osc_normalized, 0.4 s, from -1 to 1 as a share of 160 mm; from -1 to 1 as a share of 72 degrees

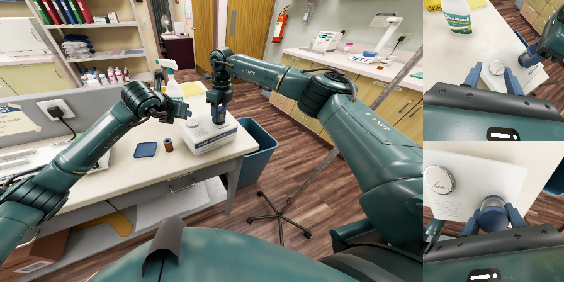R 589 -172 114, 0 0 -100, 63 -77 0, 54. L 568 -22 163, 68 -39 -62, -51 -86 -1, 49. Base. Camera 109 -20 435, 71 -18 -68, -24 -97 0

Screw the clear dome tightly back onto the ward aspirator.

[0.003, 0.001, -0.002, -0.002, 0.005, -0.666, 0.05, 0.000, 0.000, 0.000, 0.000, 0.000, 0.000, 0.11, 0.000, 0.000, 0.000]
